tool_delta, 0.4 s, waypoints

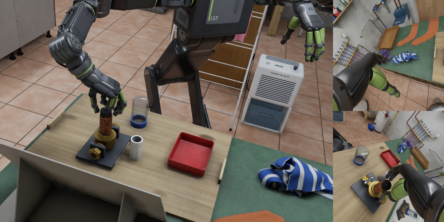R -102 609 843, 1 100 -1, 100 -1 5, 39, tips 14 20 124, 23 74 125, 5 74 125, -10 42 57, -22 41 51. L 456 414 990, 0 100 0, -43 0 90, 96, tips 15 12 123, 21 -106 124, 4 -106 125, -13 -107 122, -28 -104 102. Base. Camera 777, 7 57 82, 99 -12 0

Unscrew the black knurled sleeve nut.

R502502500498501585503t501498500i500501500m501501500r500497507l501498506 L500500500 B500500500
